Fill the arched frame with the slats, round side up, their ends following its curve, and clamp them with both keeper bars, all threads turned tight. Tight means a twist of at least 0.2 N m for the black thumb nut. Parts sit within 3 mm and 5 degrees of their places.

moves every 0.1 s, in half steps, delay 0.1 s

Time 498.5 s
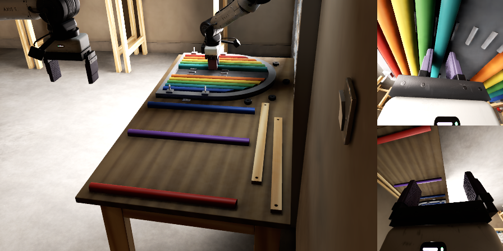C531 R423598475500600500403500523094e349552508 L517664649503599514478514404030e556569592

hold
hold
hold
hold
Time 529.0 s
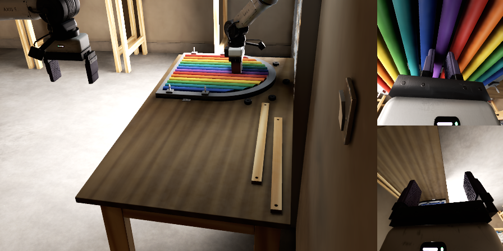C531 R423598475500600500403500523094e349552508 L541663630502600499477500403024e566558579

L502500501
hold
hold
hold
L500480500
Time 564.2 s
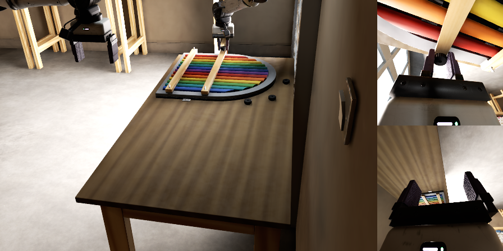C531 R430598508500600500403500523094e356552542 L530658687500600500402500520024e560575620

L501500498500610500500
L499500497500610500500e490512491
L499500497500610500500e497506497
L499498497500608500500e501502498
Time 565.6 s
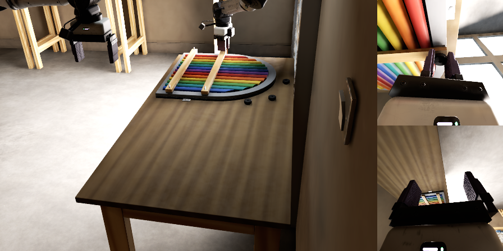C531 R430598508500600500403500523094e356552542 L530658686500600500547500588024e557579616

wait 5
L500500500500500500510
L500500500500500500508
hold
hold
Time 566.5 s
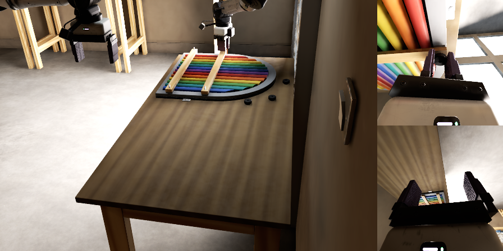C531 R430598508500600500403500523094e356552542 L530658686500600500547500588029e557579616

L500498500500488500500
L500496500500448500500
L498492499500408500500
L498494499500392500500
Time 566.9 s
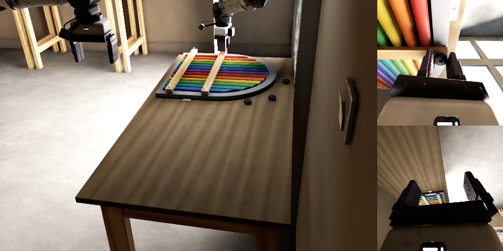C531 R430598508500600500403500523094e356552542 L530658686500600500531500595032e558578617

L499500502500390500500
L502502501498390499500
L500502500498392499500e510482516
L500502500500390500500
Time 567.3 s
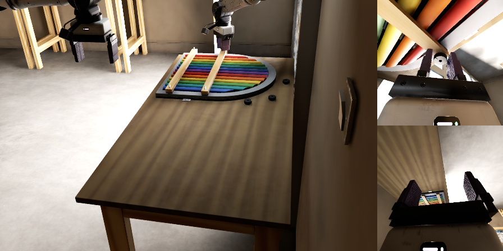C531 R430598508500600500403500523094e356552542 L530657686500600500451500587032e562572621

L498502499499390502500
L500500500500392500500
L502500501500390500500
L500500500500390500500e505484516
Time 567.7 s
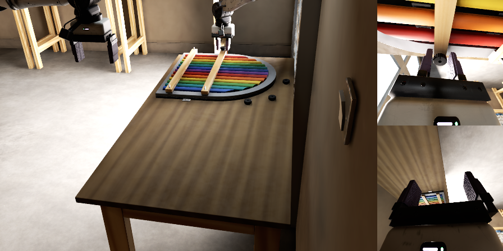C531 R431598508500600500403500523094e356552542 L530658686500600500403500522032e563568625

L500502500500390500500
L498502499500390500500
L500500500500392500500
L500498500500392500500
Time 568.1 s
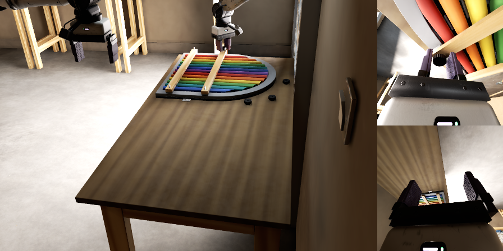C531 R430598508500600500403500523094e356552542 L530658686500600500418500442032e565564629

L500500500500390500500e503486516
L500500500500390500500
L500500500500390500500
L499498502500390500500
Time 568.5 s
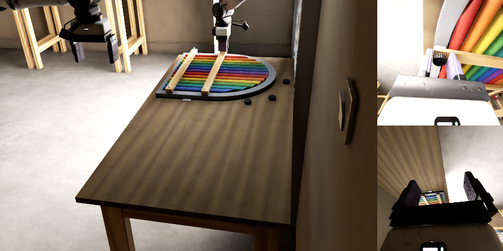C531 R430598508500600500403500523094e356552542 L530658686500600500488500401032e566560633

L500500500500392500500e499486516
L500500500500392500500e499498504
L501500498500390500500e499498502
L501500498500390500500e501502498
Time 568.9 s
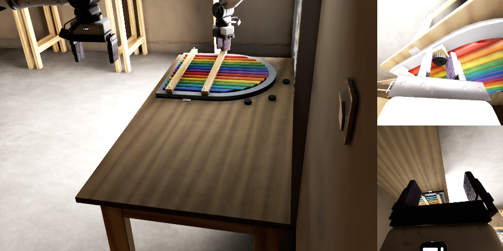C531 R430598508500600500403500523094e356552542 L530658686500600500565500424032e566557636

L500500500500400500484
L500500500500440500500
hold
L500500500
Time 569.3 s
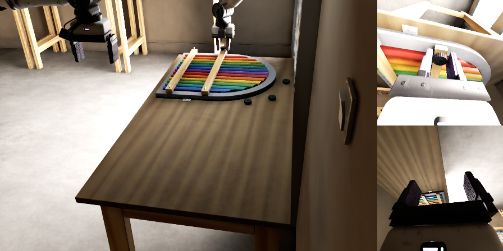C531 R430598508500600500403500523094e356552542 L530658686500600500598500482032e566556637

hold
hold
L500500500500510500500
L500500500500550500500e500512487
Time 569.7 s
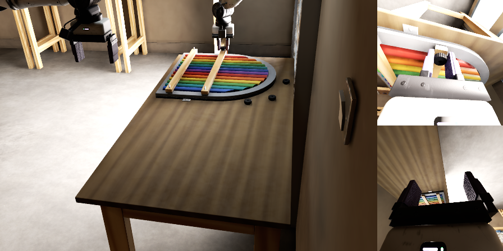C531 R431598508500600500403500523094e356552542 L530658686500600500598500482026e566556638

L500500500500590500500
L500502500500608500500
L501502498500610500500
L501500498500610500500e497522478
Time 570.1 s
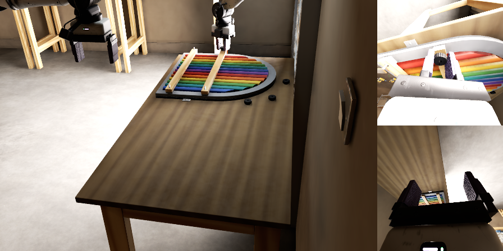C531 R430598508500600500403500523094e356552542 L530658686500600500573500432026e566559634

L501500498500610500500
L501500498500610500500
L501500498500610500500
L501502498500610500500e492522479
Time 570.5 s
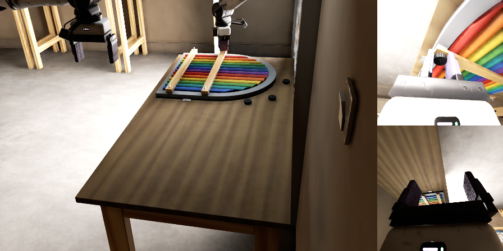C531 R430598508500600500403500523094e356552542 L530658686500600500498500400026e565563630

L501502498500608500500
L501500498500610500500
L501500498500610500500
L501500498500610500500e490524480
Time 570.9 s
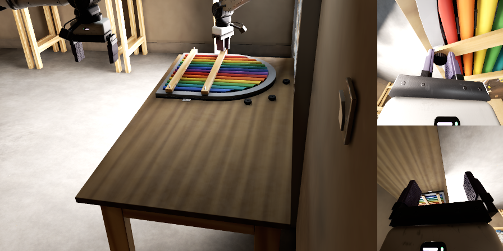C531 R430598508500600500403500523094e356552542 L530658686500600500425500434026e563567626

L501500498500610500500
L501502498500610500500
L501502498500608500500
L501500498500610500500
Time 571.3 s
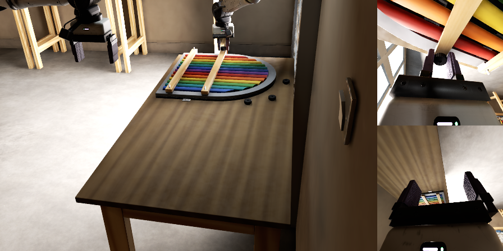C531 R430598508500600500403500523094e356552542 L530658686500600500401500512026e561572622

L501500498500610500500e484526478
L501500498500610500500
L499500497500608500500
L499502497500608500500e489514488
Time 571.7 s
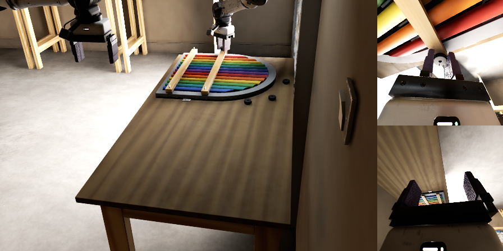C531 R430598508500600500403500523094e356552542 L530658686500600500443500582026e558577618

L499502497500610500500
L499500497500610500500e499502497
L501500498500600500500
L501500498500558500500
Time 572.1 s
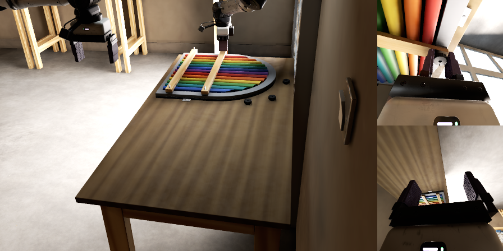C531 R430598508500600500403500523094e356552542 L530658686500600500522500598026e556579616

L501500498500518500500
L501500498500502500500
hold
L501500498500500500510
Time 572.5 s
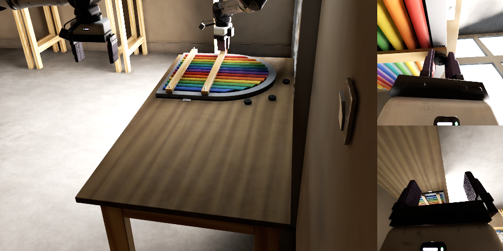C531 R430598508500600500403500523094e356552542 L530658686500600500547500588026e556580615

L501500498500498500507
L501500498500498500500
hold
L497500501500488500500
L497500501500448500500
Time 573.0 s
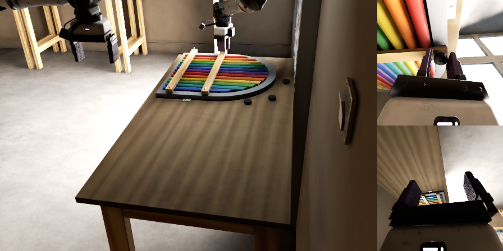C531 R431598508500600500403500523094e356552542 L531658686500600500547500588033e556580615

L499500502500410500500
L502500501500394500500
L500500500500390500500
L500500500500390500500
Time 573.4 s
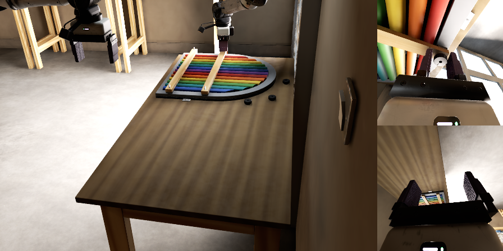C531 R431598508500600500403500523094e356552542 L530658686500600500491500600033e559576618

L500498500499390502500
L500498500499390502500
L500500500500390500500e508484515
L500500500500392500500
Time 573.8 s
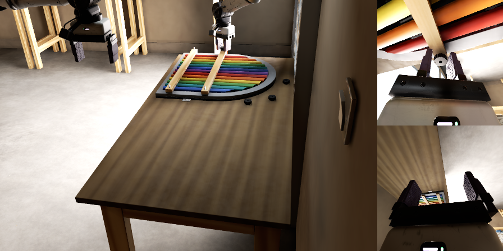C531 R431598508500600500403500523094e356552542 L530658686500600500420500560033e562571623

L500500500500392500500
L502500501500390500500
L500500500500390500500
L500500500500390500500
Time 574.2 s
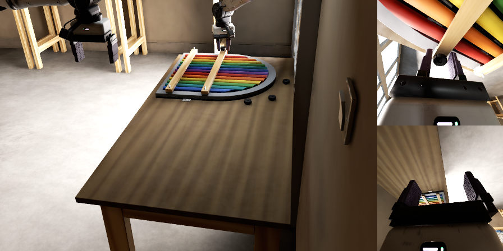C531 R431598508500600500403500523094e356552542 L530658686500600500402500481033e564567627

L500500500500390500500e503486516
L500500500500390500500
L498500499500392500500
L499500502500392500500
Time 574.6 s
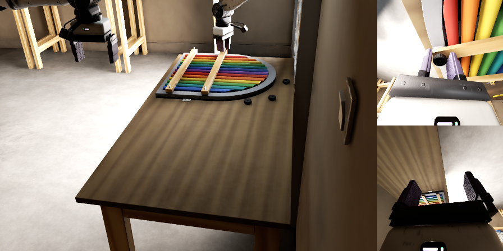C531 R430598508500600500403500523094e356552542 L530658686500600500449500414033e565563630

L500500500500390500500
L500500500500390500500e501488515
L500498500500390500500
L500500500500390500500e500490513
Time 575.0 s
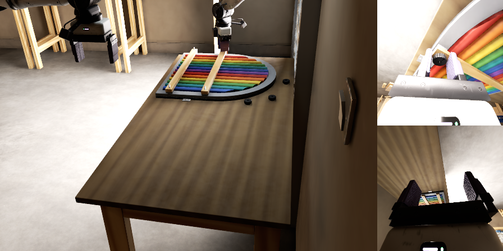C531 R431598508500600500403500523094e356552542 L530658686500600500529500404033e565559635

L500500500500390500500e500494506
L501500498500390500500e499498502
L500500500500390500500e500500500
L500500500500392500500
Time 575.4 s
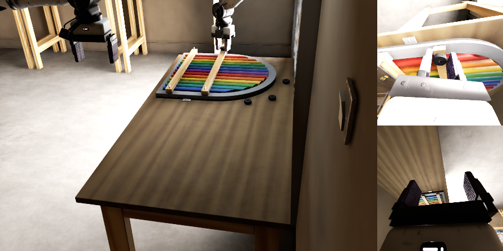C531 R430598508500600500403500523094e356552542 L530658686500600500591500458033e565557637

L500500500500402500483
L499498502500440500500
L500500500
hold
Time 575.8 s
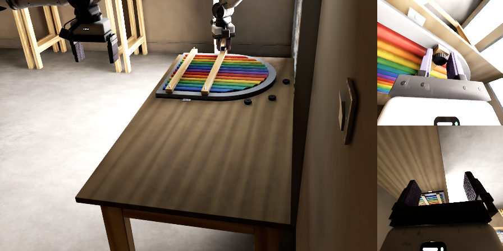C531 R431598508500600500403500523094e356552542 L530658686500600500597500523033e565555639

hold
hold
L500500500500510500500
L500500500500550500500e500514485
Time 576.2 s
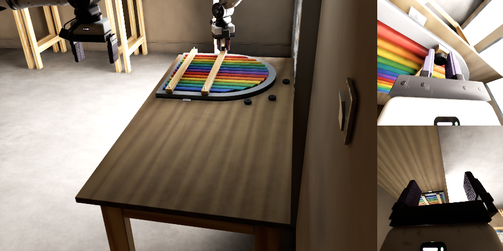C531 R430598508500600500403500523094e356552542 L530658686500600500597500524026e565555639

L500500500500592500500
L500500500500608500500
L500500500500610500500
L500500500500610500500e498520479
